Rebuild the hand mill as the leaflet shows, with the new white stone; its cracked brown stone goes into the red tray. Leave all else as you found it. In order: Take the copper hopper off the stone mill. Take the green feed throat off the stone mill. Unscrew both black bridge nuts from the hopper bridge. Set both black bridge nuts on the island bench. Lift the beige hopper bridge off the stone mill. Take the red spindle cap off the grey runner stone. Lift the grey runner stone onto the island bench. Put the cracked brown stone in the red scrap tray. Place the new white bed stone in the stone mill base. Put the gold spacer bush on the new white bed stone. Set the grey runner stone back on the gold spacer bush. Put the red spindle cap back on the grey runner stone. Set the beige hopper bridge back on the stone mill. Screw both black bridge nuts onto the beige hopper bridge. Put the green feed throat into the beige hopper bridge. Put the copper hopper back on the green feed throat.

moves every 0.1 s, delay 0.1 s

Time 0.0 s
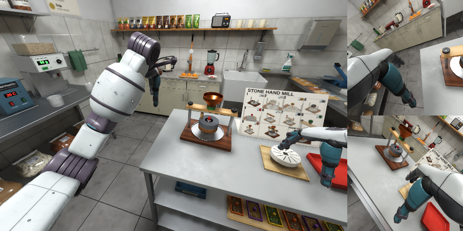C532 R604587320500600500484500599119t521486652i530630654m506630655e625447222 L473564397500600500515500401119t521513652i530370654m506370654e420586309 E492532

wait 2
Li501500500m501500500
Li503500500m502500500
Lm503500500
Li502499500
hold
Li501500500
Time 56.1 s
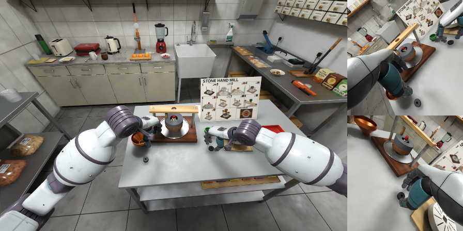C545 R553656353500600500450500587036t521530653i534586655m509587655e651596253 L472628347500600500467500406066t521486653i534399655m509399655e377629265 E501544

L527468535500490500500
L526471540500490501500m500499500e540488551
L525475543500491501500
L523478545501492500500
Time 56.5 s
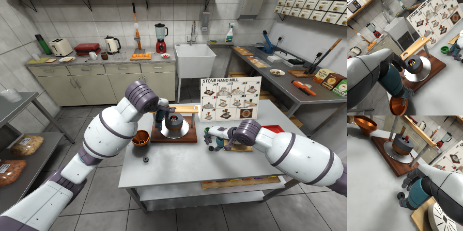C545 R553656353500600500450500587036t521530653i534586655m509587655e651596253 L483614363500600499482499402074t521490653i534396655m509395655e396627288 E501544

L523481545501492500500
L522484545501491500500
L521496542501492500500
L517511535501494500500
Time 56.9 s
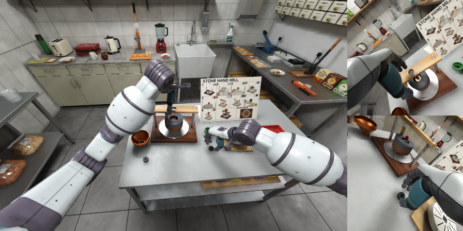C545 R553656353500600500450500587036t521530653i534586655m509587655e651596253 L493606383500600499495499400074t521490653i534396655m509395655e412619304 E501544

L509519520
L502519507502499500500
R499499500 L499513501
hold
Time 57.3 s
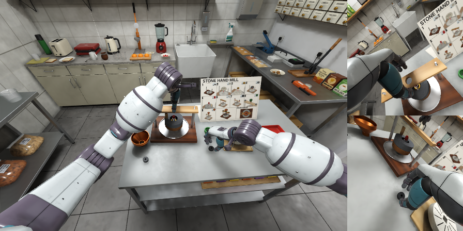C545 R553656353500600500450500587036t521530653i534586655m509587655e651596253 L497613390500600499499499400074t521490653i534395655m509395655e419619307 E501544

hold
hold
hold
hold
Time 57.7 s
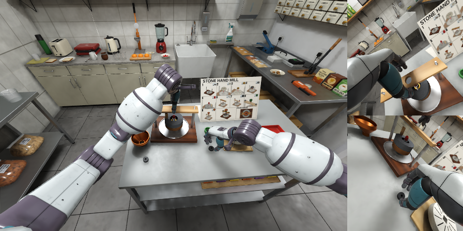C545 R553656353500600500450500587036t521530653i534586655m509587655e650596253 L497614390500600500499500400074t521490653i534395655m509395655e418620306 E501544

hold
L499509501
L499518502t500498500i500501500m500502500e495505494
L500521502t500495500i500504500m500505500e495506493
L500516501t500492500i500508500m500509500
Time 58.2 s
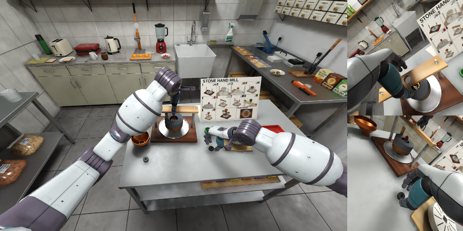C545 R553656353500600500450500587036t521530653i534586655m509587655e651596253 L497618391500600500499500400074t521489653i534396655m509395655e417621305 E501544

L500509500t500490500i500510500m500510500
Lt500489500i500511500m500511500
Lt500490500i500511500m500511500
Lt500501500i500506500m500505500
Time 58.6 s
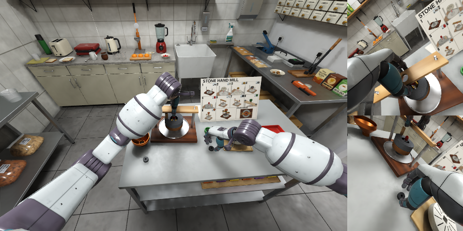C545 R553656353500600500450500587036t521530653i534586655m509587655e651596253 L497622391500600500499500400052t521479653i534407655m509407655e416622303 E501544

Lt500497499i500503499m500502499
Lt501486497i499506498m500506497
Rt500501500i500498500m500498500 L500499499t502475495i499511497m500510496
Ri500499500m500499500 L500490499t502474494i499512497m499511496
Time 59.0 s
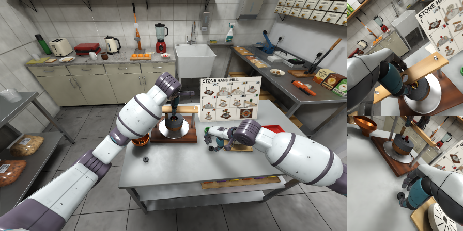C545 R553656353500600500450500587036t521530653i534586655m509587655e651596253 L497622391500600500499500400047t521478653i534410655m509410654e416622303 E501544

Rt501507499i500497500m499496499 L500479500t502474494i499514497m499513496
Rt500502500m500497500 L501469500
Rt500505499i500497499m500497499 L500468497
Rt499499500i500499500m500500501 L497481482
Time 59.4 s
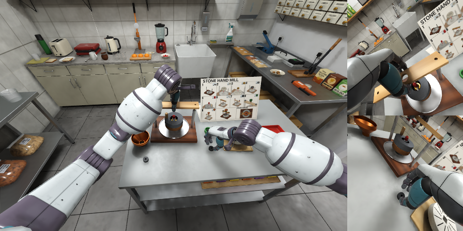C545 R553656353500600500450500587028t522534653i534583655m509583654e651596253 L497612391500600500499500400046t521477653i534410654m509410654e418619306 E501544

L493499467499499501500
L491514458499499502500e483516480
L491521455500500502500e480518475
Rm500500499 L491527454e480520471
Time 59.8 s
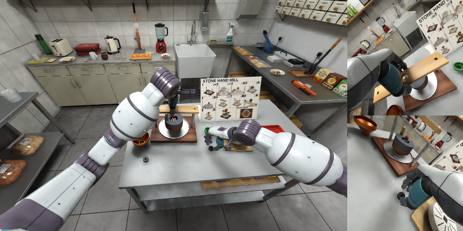C545 R553656353500600500450500587029t521534653i534582655m509583655e651596253 L494613377499600500500500400046t521477653i534410654m509410654e414622303 E501544

R499499500e501498503 L491529455499500501500
R492491502500501500500e497500508 L490529457499500502500
R483482504500502500500 L490531458
R473472507500503500500 L489534461499500502500
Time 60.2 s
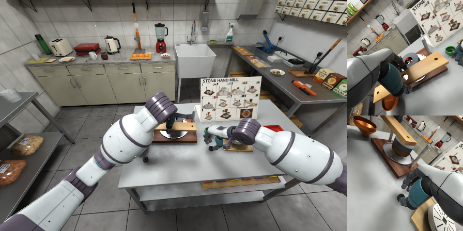C545 R551654353500600500451500587029t521534653i534582655m509583654e650595254 L490623359497600501499501400046t521477653i534410654m509410654e405630289 E501544

R466466508500504499500 L487539463498500502500
R463461511500505499500 L487540468499500502500
R462462514500505500500 L487542471499500502500
R462464518500505500500 L487543475499500502500e477505465
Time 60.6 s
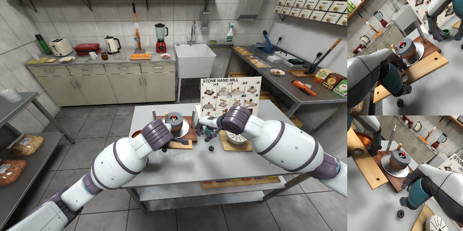C545 R536638358500600500457500590029t521534653i534582655m509583654e642601266 L485642342494600500499500400046t521477653i534410654m509410654e396637272 E501544

R462467522500505499500 L490543479499500502500e479502469
R462470526500504499500 L494537488e486502476
R462473531500504499500 L498530495e493503483
R464478535500505500500 L499522499e496503489
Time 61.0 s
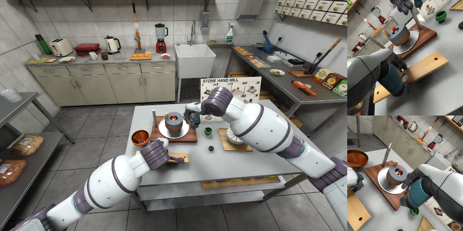C544 R520624368500600500463500593029t521534653i534582655m509583654e626605286 L481659335492600499499499400046t521477653i534410654m509410654e388639259 E501544

R465480537501505500500 L500515500e497501493
R465482538501504500500 L500508500
R467487538501504500500
R474509530501503500500
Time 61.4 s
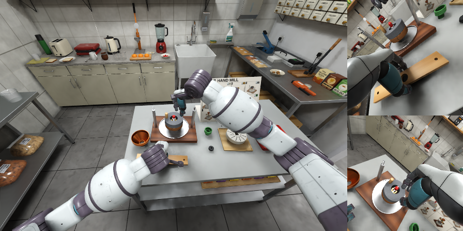C544 R504615384500600499470501595029t521534653i534582655m509583654e607603304 L481664335492600500500500400046t521477653i534411654m509410654e387639256 E501544

R483527521501502500500e482507506
R493530510e494510498
R499522503e500509495
R501513500
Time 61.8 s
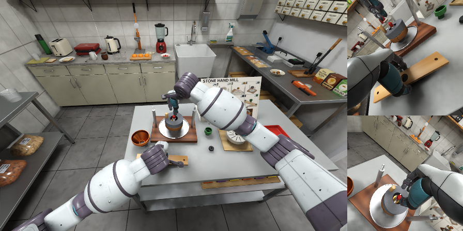C545 R497624391500600499472501596029t521534653i534582655m509583654e597605308 L481664334492600500500500400046t521477653i534411654m509410654e386639255 E501544

hold
hold
hold
hold
hold
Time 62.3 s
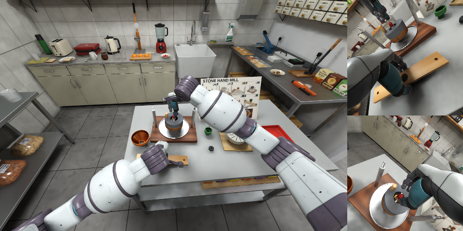C545 R498626391500600500472500596029t521534653i534582655m509583654e598606307 L481664334492600500500500400046t521477653i534411654m509410654e386639255 E501544

R499510501t500502500i500497500m500497500 L500502500t501486498i499507499m500506498
R499519502t500504500i500495500m500496500 L500501500t501500500i500501500m500501500
R499521501i500495500m500496500 Lt500501500i500499500m500499500
R500516501t500503500i500495500m500496500
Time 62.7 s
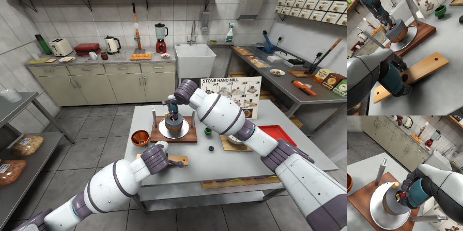C544 R497632392500600500472500596023t521536653i534579655m509580654e598608306 L481664334492600500500500400049t522479653i534410654m509410654e386639255 E501544

R500510500t500503500i500495500m500496500 Lt500499500i500498500m500499500
R500504500i500495500m500496500 Lt500499500m500498500
Rt500498500i500495500m500496500 Lt500503500i500493500m500495500
Ri500495500m500496500 Lt500506500i500489500m500492500
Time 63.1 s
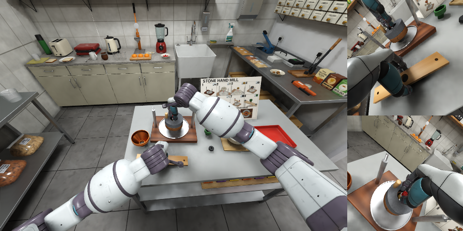C544 R497635392500600500472500596015t521538653i534573655m509575654e598610304 L481664334492600499499499400051t521480653i534409654m509408654e387639255 E501544

Ri500494500m500496500 Li500488500
Ri500494499m500496500 Lt500502500i500490500m500496500
Ri500495499m500496500 Lt500499500
Ri500499499m500496500 Li500496501
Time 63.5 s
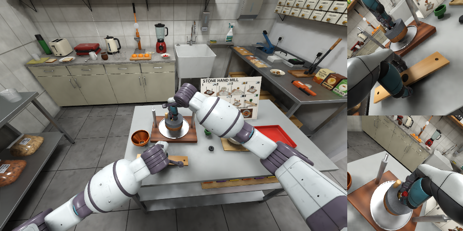C545 R497635392500600500472500596012t521537653i534567655m509570654e598610304 L481664334492600499499499400066t521485653i533397654m509401654e387639255 E501544

Ri499500500m500495500 Li500498501
Rt501506499i499497499m500498499 Li500500501
Rt501516496i498492497m499494496
R500500500t502525492i497487495m499490494 Li500501500
R500498500t502524492m499489494 Li501502500
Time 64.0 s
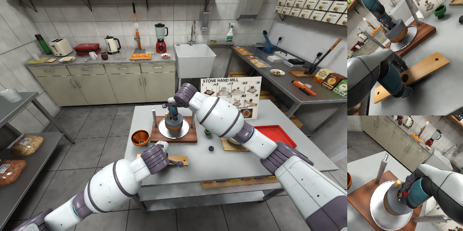C545 R497635392500600500472500596007t522539652i534566654m509568654e597610304 L481664334492600500499499400065t521484653i533397655m509400654e387639255 E501544

Rt502518495i498490497m499491496
Rt502517495 Li501503500
Rt502520494i497489496 Li500503500
Rt502523492i497489495m500489494 Li500504500
Rt503524491i496488494
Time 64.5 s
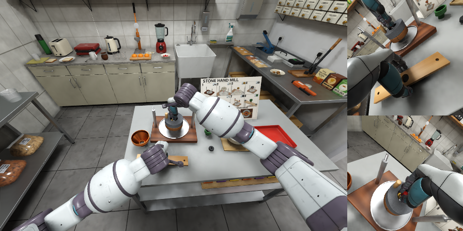C545 R497635392500600500472500596005t521540653i534564655m508567654e598610304 L481664334492600500500500400065t521484653i534398655m509400654e387639255 E501544

Li500504500
Ri497488495
hold
hold
R500497500
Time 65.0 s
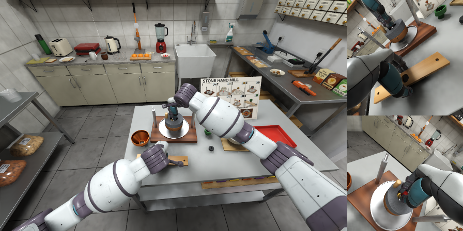C545 R497635392500600500472500596005t522540652i535564654m509567654e598610304 L481664335492600500500500400063t521484653i534400655m509400654e387639255 E501544

R500495500 Li499502499
R500493500
R500496500
R500497500
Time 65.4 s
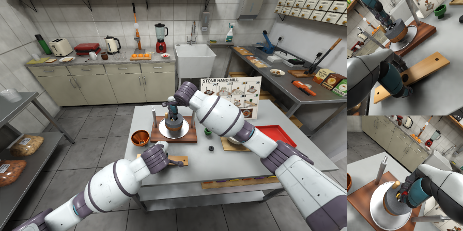C544 R497633392500600500472500596004t522541652i535564654m510567654e598609305 L481664335492600499500499400063t521484653i533402654m509400654e387639256 E501544

R500496500 Li500500501
R500495500
R500494500
hold
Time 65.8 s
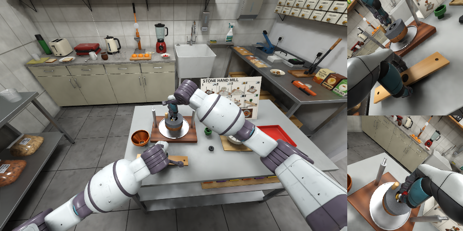C545 R497631392500600500472500596004t522541652i535564654m510567654e597609305 L481664334492600499499499400063t521484653i533402655m509400654e387639255 E501544

Li501499500
hold
Li501498500
R500499500t501520493i496489495m499491495
R500496500t501516495i496491496m499493497
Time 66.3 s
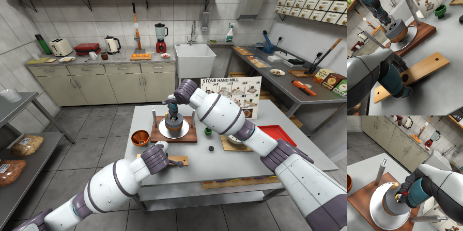C545 R497630392500600500472500596004t522541652i535564654m510567654e597608306 L481664334492600499500499400063t521484653i534402655m509400654e387639255 E501544

R500494500t501513497i497492497m499494498
Rt501511497i498493497m499495498 Li501498500
Rt501508498i498494498m499496498 Li501497500
Rt501505498i498495498
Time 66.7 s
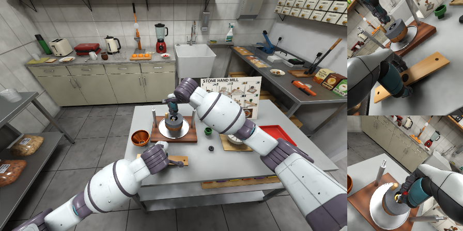C544 R497628392500600500472500596006t521540652i534565654m509568655e597608306 L481664334492600499500499400063t521484653i534401654m509400654e387639255 E501544

Rt501505499m500497499
Ri499496498m500498499
hold
Rt501506499 Li500498501
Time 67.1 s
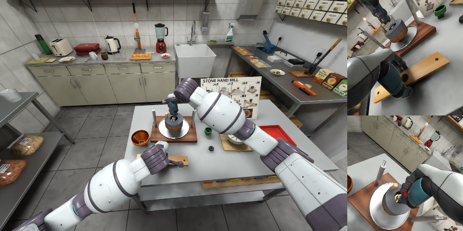C544 R497629392500600500472500596007t521539653i533565654m509568654e597608306 L481664334492600499500499400063t521484653i534400654m509400654e387639255 E501544

Ri499496499
R500498500t500505499
R501488499 Li500497500
R503478496e504489505
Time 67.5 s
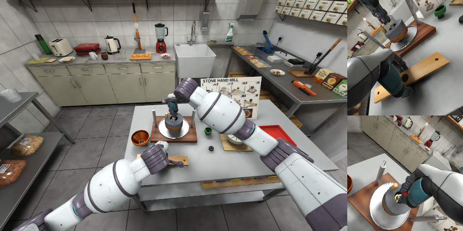C544 R497628392500600500472500596007t521539653i534565655m509568654e597608306 L481664334492600499499499400063t521484653i534401655m509400654e387639255 E501544

R509476482e513490499 Li500497500
R516482466
R522495456
R524502453t501506498
